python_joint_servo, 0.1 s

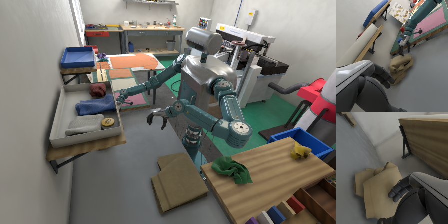R joints 44 23 -29 50 102 -45 -95, 637 -194 51, 45 28 -85, 39 79 47, 48, tips 15 16 124, 21 78 125, 4 78 125. L joints 76 70 -74 135 63 -52 23, 420 180 243, 16 -5 -99, -68 72 -15, 60, tips 15 -9 125, 21 -85 125, 4 -84 125. Torso joints 347. Base. Camera 667 834 860, -35 -73 -59, -92 38 7
right.servo_j([0.763, 0.405, -0.503, 0.871, 1.780, -0.783, -1.664])
right.gripper.move(0.048)
right.move_thumb(0.015, 0.016, 0.124)
right.move_index(0.021, 0.078, 0.125)
right.move_middle(0.004, 0.078, 0.125)
left.servo_j([1.321, 1.214, -1.285, 2.353, 1.097, -0.901, 0.398])
left.gripper.move(0.060)
left.move_thumb(0.015, -0.009, 0.125)
left.move_index(0.021, -0.085, 0.125)
left.move_middle(0.004, -0.084, 0.125)
torso.move(0.347)
base.move(0.000, 0.000, 0.000)

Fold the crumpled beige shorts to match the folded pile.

right.servo_j([0.782, 0.370, -0.490, 0.791, 1.790, -0.791, -1.727])
right.gripper.move(0.047)
left.servo_j([1.321, 1.214, -1.285, 2.353, 1.097, -0.900, 0.397])
left.move_middle(0.004, -0.083, 0.125)
